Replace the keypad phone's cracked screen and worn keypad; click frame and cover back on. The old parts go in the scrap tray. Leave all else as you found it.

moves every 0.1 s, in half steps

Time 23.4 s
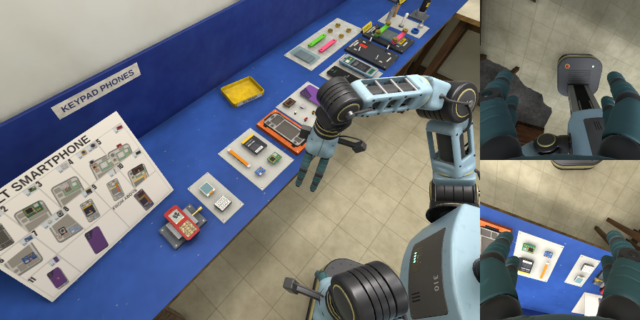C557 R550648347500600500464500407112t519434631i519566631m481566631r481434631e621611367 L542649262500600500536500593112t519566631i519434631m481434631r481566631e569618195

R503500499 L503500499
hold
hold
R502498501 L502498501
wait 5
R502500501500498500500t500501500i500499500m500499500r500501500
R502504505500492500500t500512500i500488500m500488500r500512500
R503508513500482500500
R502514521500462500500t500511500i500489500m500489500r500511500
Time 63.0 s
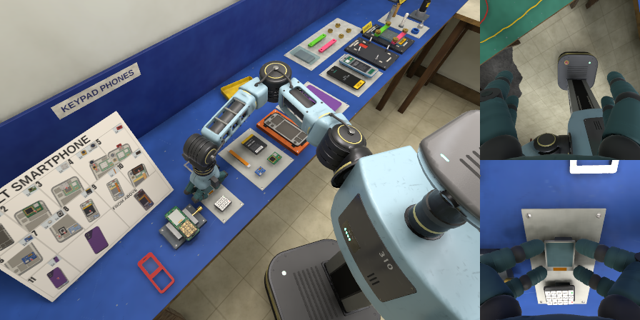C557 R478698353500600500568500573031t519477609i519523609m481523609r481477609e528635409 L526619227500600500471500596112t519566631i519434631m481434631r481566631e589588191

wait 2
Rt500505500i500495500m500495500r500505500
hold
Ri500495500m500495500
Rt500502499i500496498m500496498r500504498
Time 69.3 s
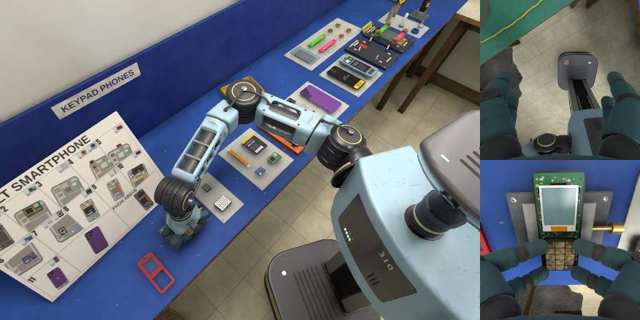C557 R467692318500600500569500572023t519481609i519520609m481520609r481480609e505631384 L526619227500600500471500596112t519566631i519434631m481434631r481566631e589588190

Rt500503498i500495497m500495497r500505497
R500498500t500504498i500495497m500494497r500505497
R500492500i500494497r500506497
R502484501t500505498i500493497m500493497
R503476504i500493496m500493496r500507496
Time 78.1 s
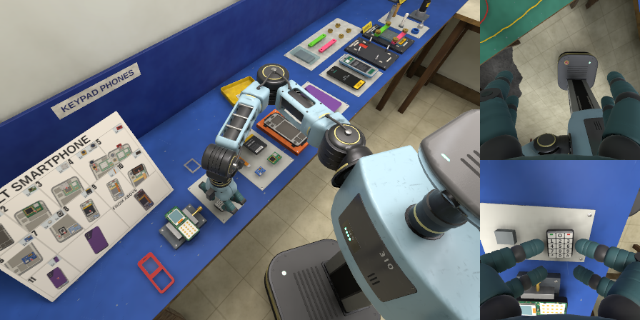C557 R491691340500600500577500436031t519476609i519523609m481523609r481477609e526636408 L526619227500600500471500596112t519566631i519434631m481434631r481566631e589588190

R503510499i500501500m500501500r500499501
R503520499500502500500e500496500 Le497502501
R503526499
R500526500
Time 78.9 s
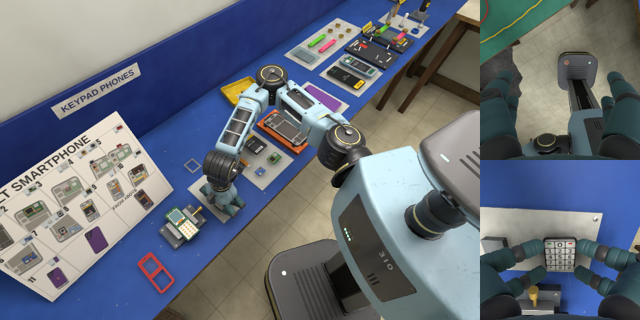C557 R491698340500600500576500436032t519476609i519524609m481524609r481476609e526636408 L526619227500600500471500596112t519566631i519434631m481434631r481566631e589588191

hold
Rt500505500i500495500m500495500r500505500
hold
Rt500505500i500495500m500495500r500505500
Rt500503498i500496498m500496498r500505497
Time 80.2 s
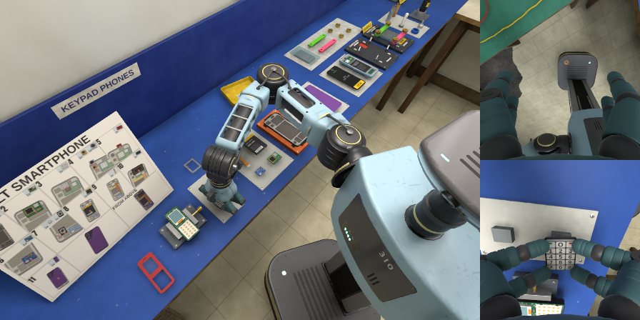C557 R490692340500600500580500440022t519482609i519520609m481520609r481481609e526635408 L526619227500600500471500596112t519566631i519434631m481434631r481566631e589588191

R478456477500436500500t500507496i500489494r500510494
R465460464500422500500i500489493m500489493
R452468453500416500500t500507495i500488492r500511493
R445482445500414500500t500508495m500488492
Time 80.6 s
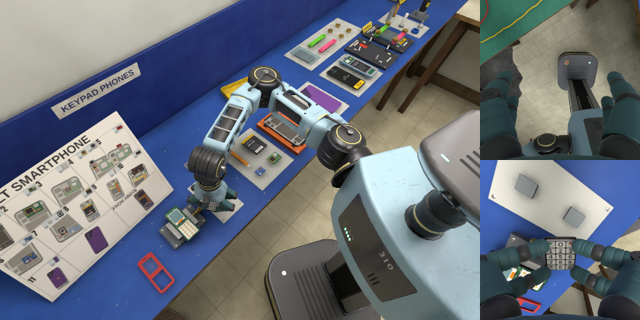C557 R483685333501600500599499488022t519482609i519520609m481520609r481481609e519634402 L526619227500600500471500596112t519566631i519434631m481434631r481566631e589588191

R442492441500414500500e443490440
R441500440499412502500e446490434
R442504443499412502500
R449512451499416502500
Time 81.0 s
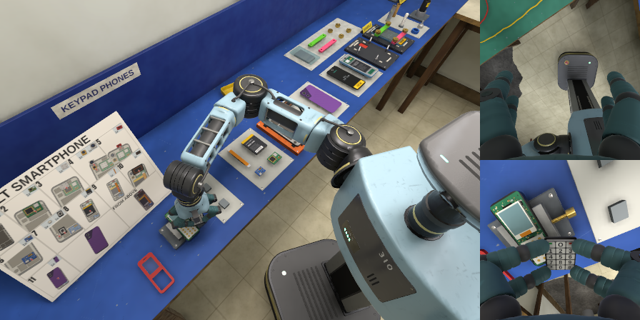C557 R472685323502600500591499541022t519482609i519520609m481520609r481481609e509632391 L526619227500600500471500596112t519566631i519434631m481434631r481566631e589588191

R459518461501422503500
R473522473498438504500
R486520484498458504500
R495514493499478502500
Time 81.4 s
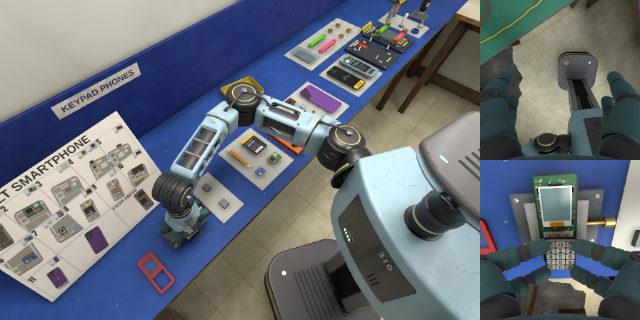C557 R467689318501600500570500571022t519482609i519520609m481520609r481481609e505633384 L526619227500600500471500596112t519566631i519434631m481434631r481566631e589588191

hold
R502502501499498502500
hold
hold
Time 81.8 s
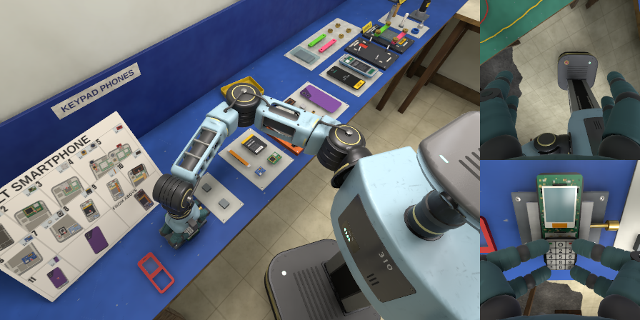C557 R467689318500600500569500573022t519482609i519520609m481520609r481481609e505634384 L526619227500600500471500596112t519566631i519434631m481434631r481566631e589588191

R502504501500500500500
R500510500
R500512500
R502510501
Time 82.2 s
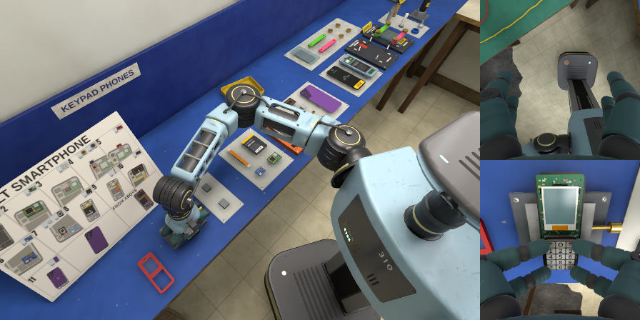C557 R467691318500600500569500573022t519482609i519520609m481520609r481481609e505634384 L526619227500600500471500596112t519566631i519434631m481434631r481566631e589588191

R502508501
hold
R502502501
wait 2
Rt500504498i500494497m500494497r500506497
R502498501t500501500i500500501m500500501r500501500
Rt500498500i500502500m500502500r500498500
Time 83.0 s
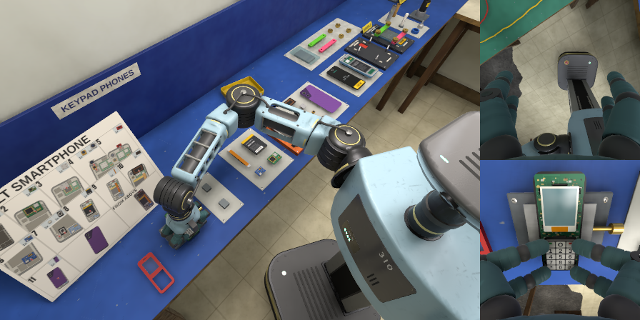C557 R467692318500600500569500573022t519482609i519520609m481520609r481481609e505635384 L526619227500600500471500596112t519566631i519434631m481434631r481566631e589588191

R502496501t500495500i500504500m500505500r500495500
R502490501i500504500
R502482501i500502500m500503500
R500472513i500501500
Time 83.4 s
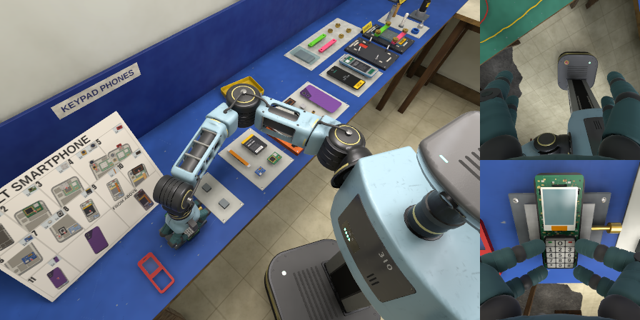C557 R467691318500600500569500573030t519477609i519523609m481524609r481477609e505634384 L526619227500600500471500596112t519566631i519434631m481434631r481566631e589588191

R500464531
R498466566
R497476597500498500500
R495486619
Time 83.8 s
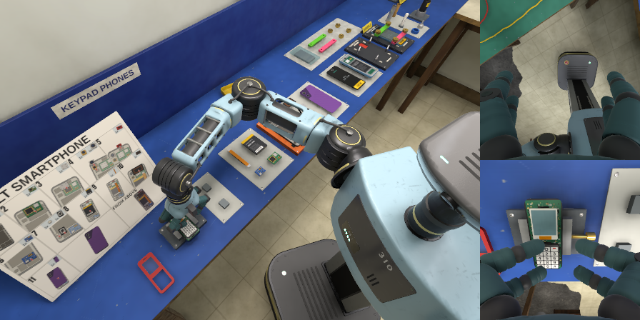C557 R466685325500600500569500573031t519477609i519523609m481524609r481476609e510633391 L526619227500600500471500596112t519566631i519434631m481434631r481566631e589588191

R494494625
R493498627
R493500627503500499500
R495500628
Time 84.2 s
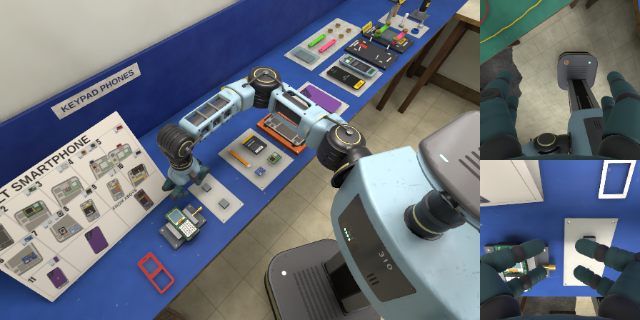C557 R465684348500600499568501573031t519477609i519523609m481524609r481476609e521634403 L526619227500600500471500596112t519566631i519434631m481434631r481566631e589588191

R496506626
R497524615
R497542597
R498550564
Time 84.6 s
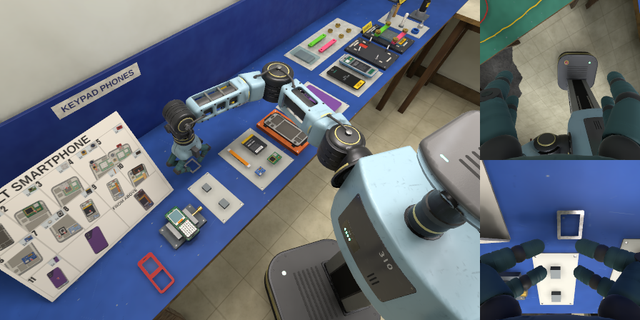C557 R464688372501600499568500573031t519477609i519523609m481524609r481476609e530636410 L526619228500600500471500596112t519566631i519434631m481434631r481566631e589588191

R499548533
R502530510
hold
hold
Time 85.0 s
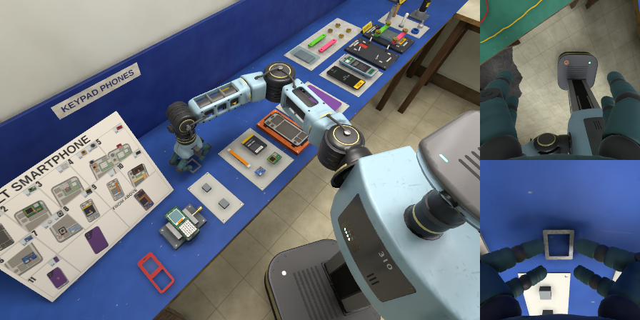C557 R463695377501600500568500573031t519477609i519523609m481524609r481476609e531637411 L526619227500600500471500596112t519566631i519434631m481434631r481566631e589588191

hold
hold
R499510497t500497501i500502501m500502501r500498501
R499520497
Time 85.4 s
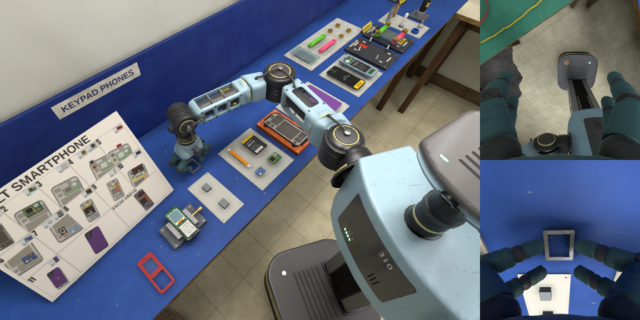C557 R463695377500600500568500573031t519476609i519524609m481524609r481476609e531637411 L526619228500600500471500596112t519566631i519434631m481434631r481566631e589588191

R499528497t500498501i500502501r500498501
R500526500
R500520500
R503514499
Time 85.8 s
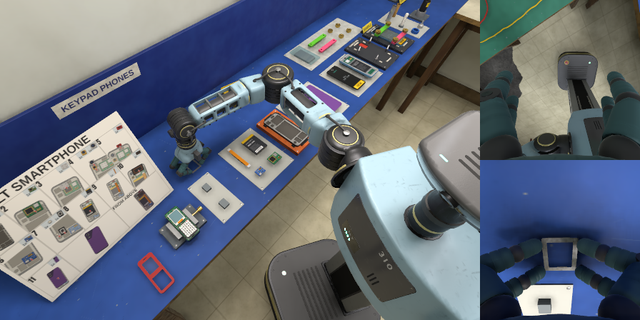C557 R463700377501600500568500573035t519474610i519525610m481526610r481475610e531638411 L526619228500600500471500596112t519566631i519434631m481434631r481566631e589588191

R503508499
hold
hold
Rt500504499
Ri500495498m500495498r500505498
